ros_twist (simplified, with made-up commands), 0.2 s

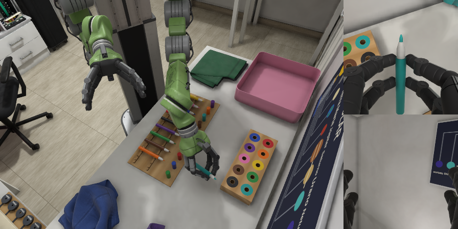R 535 -193 1184, 97 -11 -21, 9 99 -10, 126, tips 18 -74 147, 18 74 147, -18 74 147, -18 -74 147. L 734 -16 920, 60 10 -80, 15 -99 0, 9, tips 18 12 146, 18 -13 146, -18 -13 146, -18 13 146. Base. Camera 983 -192 1634, -57 19 -80, 41 91 -7

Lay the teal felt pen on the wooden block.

right_twist: {linear: {x: 0.000, y: 0.000, z: 0.000}, angular: {x: 0.00, y: 0.00, z: 0.00}}
right_gripper: {position: 0.126}
right_thumb: {thumb_x: 0.000, thumb_y: 0.000, thumb_z: 0.000}
right_index: {index_x: 0.000, index_y: 0.000, index_z: 0.000}
right_middle: {middle_x: 0.000, middle_y: 0.000, middle_z: 0.000}
right_ring: {ring_x: 0.000, ring_y: 0.000, ring_z: 0.000}
left_twist: {linear: {x: 0.146, y: 0.129, z: 0.054}, angular: {x: 0.14, y: -0.92, z: -0.01}}
left_gripper: {position: 0.000}
left_thumb: {thumb_x: 0.000, thumb_y: 0.000, thumb_z: 0.000}
left_index: {index_x: 0.000, index_y: 0.000, index_z: 0.000}
left_middle: {middle_x: 0.000, middle_y: 0.000, middle_z: 0.000}
left_ring: {ring_x: 0.000, ring_y: 0.000, ring_z: 0.000}
cmd_vel: {linear: {x: 0.000, y: 0.000}, angular: {z: 0.00}}
